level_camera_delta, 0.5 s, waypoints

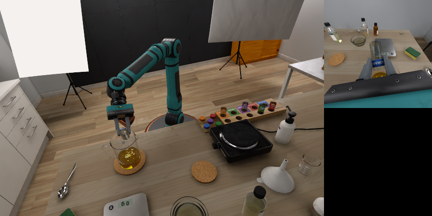R -216 485 523, 21 47 -86, -92 -21 -34, 31. Base. Camera 1603, -7 59 81, 99 12 0

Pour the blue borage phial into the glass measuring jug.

R502499501500500500469 B500500500
